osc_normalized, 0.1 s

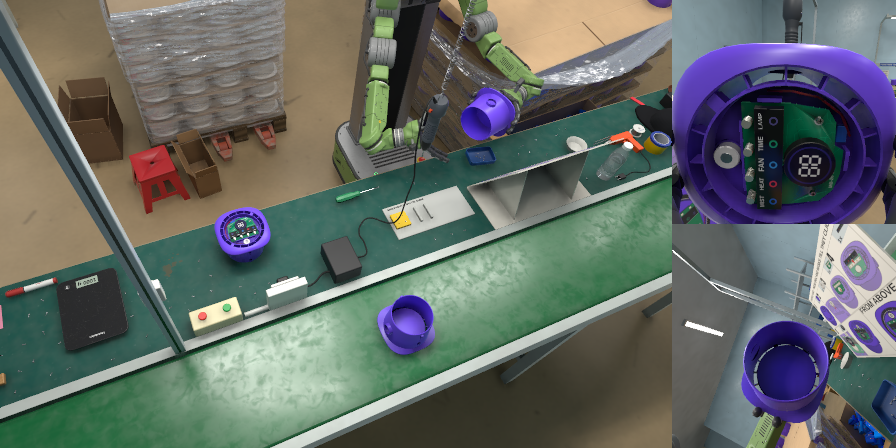R 530 -152 213, 36 90 26, 41 9 -91, 126, tips 18 -101 127, 18 102 129, -18 102 129, -18 -102 129. L 512 22 220, 34 -94 7, -94 -34 0, 126, tips 19 83 140, 18 -84 139, -18 -84 139, -18 84 139. Base. Camera 1410 -1021 1400, -47 27 -84, 38 92 8

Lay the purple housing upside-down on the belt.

[0.009, 0.132, 0.017, 0.000, 0.000, 0.000, -1.00, 0.000, 0.000, 0.000, 0.000, 0.000, 0.000, 0.000, 0.000, 0.000, 0.000, 0.000, 0.000, 0.000, 0.000, 0.000, 0.000, 0.000, 0.000, -1.00, 0.000, 0.000, 0.000, 0.000, 0.000, 0.000, 0.000, 0.000, 0.000, 0.000, 0.000, 0.000, 0.000, 0.000, 0.000]
